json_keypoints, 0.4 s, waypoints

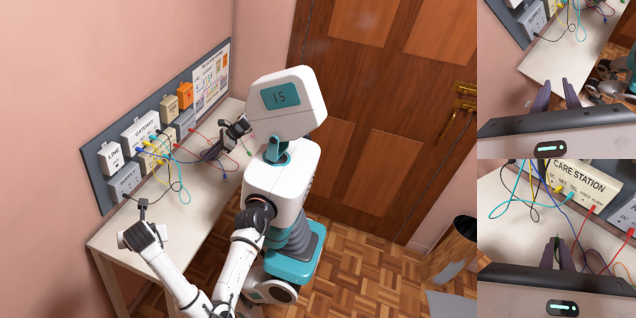R 415 -105 128, 56 31 -77, 50 -87 1, 12. L 330 419 234, 38 -45 -81, -77 -64 0, 31. Base. Camera -147 877 1117, 29 -70 -66, -90 -43 6
{"right": {"points": [348.0, -142.8, 220.1, 406.8, -91.5, 127.6, 422.6, -119.1, 127.7]}, "left": {"points": [284.9, 472.9, 330.8, 310.5, 402.7, 233.5, 349.5, 435.3, 233.6]}, "base": [0.0, 0.0, 0.000]}

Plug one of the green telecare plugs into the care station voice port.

{"right": {"points": [381.1, -102.4, 222.8, 453.9, -75.8, 130.7, 458.3, -95.3, 130.7]}, "left": {"points": [284.8, 473.1, 330.7, 310.5, 402.7, 233.6, 349.5, 435.3, 233.5]}}
